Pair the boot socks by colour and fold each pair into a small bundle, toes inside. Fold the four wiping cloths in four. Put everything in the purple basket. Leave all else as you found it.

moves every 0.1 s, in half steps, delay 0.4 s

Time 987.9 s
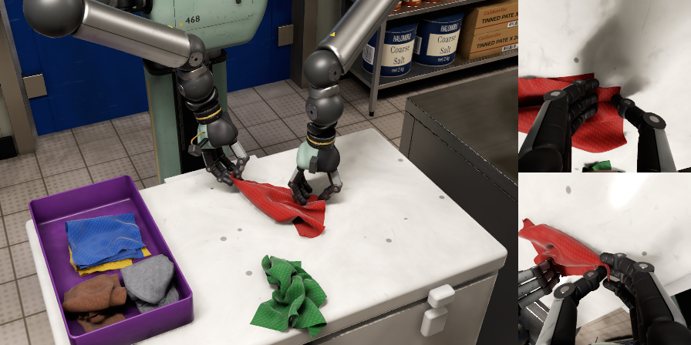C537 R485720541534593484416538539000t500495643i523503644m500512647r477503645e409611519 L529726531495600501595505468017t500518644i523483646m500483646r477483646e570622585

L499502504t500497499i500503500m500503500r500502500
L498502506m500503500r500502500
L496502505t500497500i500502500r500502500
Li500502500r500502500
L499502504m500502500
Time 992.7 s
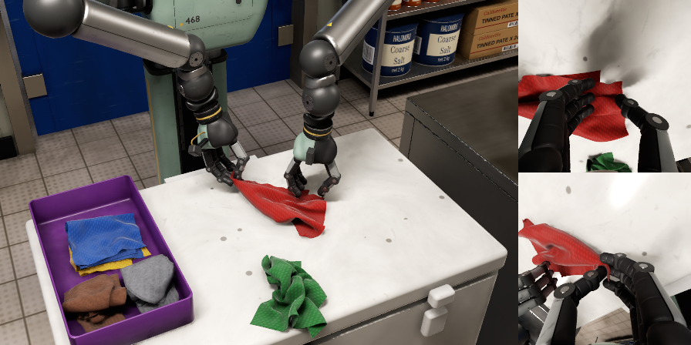C537 R485720541534593484416537539000t500495643i523503644m500512647r477503645e409611519 L527721532495600502595505468030t500525645i523477647m500477647r477477647e570619585

L499510504
hold
hold
hold
hold
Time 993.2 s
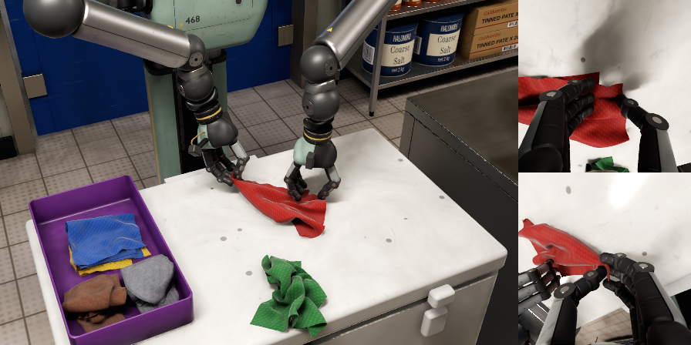C537 R485720541534593484416537539000t500495643i523503644m500512647r477503645e409611519 L527725532495600502595505468030t500525645i523477647m500477647r477477647e570621585

L499500502
hold
L499502502
L499504502
L499504502
hold
L501502503
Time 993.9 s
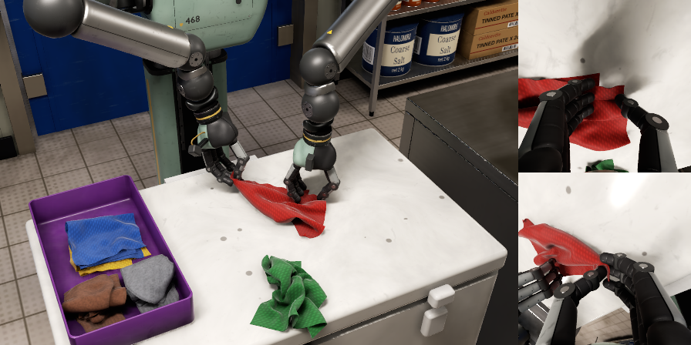C537 R485720541534593484416537539000t500495643i523503644m500512647r477503645e409611519 L527725532495600502595505468030t500525645i523477647m500477647r477477647e570621585

hold
Lt500499500i500502500r500501500
L499502504t500495499i500504499m500502500r500503500
L497502503t500492498i500505499m500504499r500505499
L496504505t500489496i500506498m500506498r500507498
L497502503t500490497i500506499m500506499
L497502503i500505499r500505499
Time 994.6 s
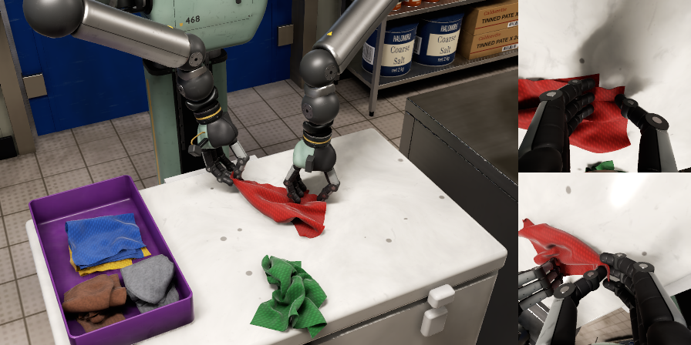C537 R485720541534593484416538539000t500495643i523503644m500512647r477503645e409611519 L527726532495600501595505468029t500524645i523478647m500477647r477477647e570622585

L497502503t500495499m500503500r500504500
L496502505i500503500m500503500r500504500
Lt500497500m500503500r500504500
L497502503t500497500i500503500m500503500
L497502503t500497500m500503500r500504500
